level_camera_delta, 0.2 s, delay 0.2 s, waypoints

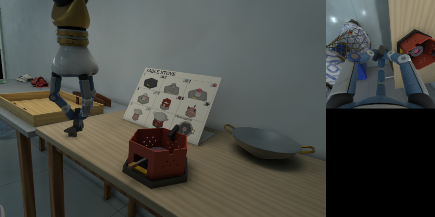R -179 137 424, 4 100 7, 97 -6 24, 8, tips 0 -16 147, 6 7 144, -8 7 143. Base. Camera 312, 2 24 97, 100 -10 0

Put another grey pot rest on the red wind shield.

R519500511496466497492t500511495i497491497m503495498 B500500500
